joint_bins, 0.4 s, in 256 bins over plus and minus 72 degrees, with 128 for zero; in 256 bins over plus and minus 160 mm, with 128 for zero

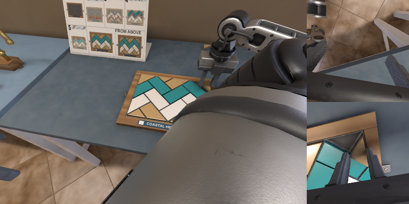R joints 107 130 -106 132 -100 95 62, 173 -469 49, 0 0 -100, -86 -51 0, 30. L joints 96 36 -94 110 94 -88 -18, 401 110 99, 0 0 -100, 100 -3 0, 110. Torso joints 360. Base. Head -49 53. Camera 89 -56 405, 40 -45 -80, -75 -66 0

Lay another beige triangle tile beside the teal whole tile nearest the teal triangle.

127 128 125 128 126 125 128 0 128 128 128 128 128 128 128 255 128 128 128 128 128 128
